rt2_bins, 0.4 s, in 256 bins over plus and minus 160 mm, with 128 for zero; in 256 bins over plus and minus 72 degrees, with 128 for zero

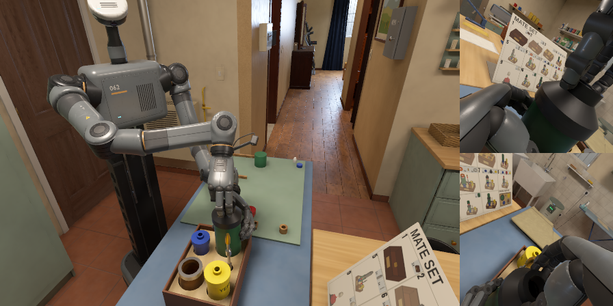R 686 -22 216, 1 1 -100, 63 -78 0, 46, tips 16 16 124, 26 78 125, 6 79 124, -14 43 57. L 681 -17 116, 32 -88 -35, -94 -34 0, 72, tips 17 -2 124, 28 -91 125, 6 -90 124, -13 -42 57. Base. Camera 1106 -379 663, -66 59 -46, 68 73 -4

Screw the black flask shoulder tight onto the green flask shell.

0 127 128 128 128 128 166 101 128 122 128 129 134 128 128 134 128 128 128 130 128 128 128 128 128 128 103 128 128 128 128 128 128 128 128 128 128 128 128 128 128 128
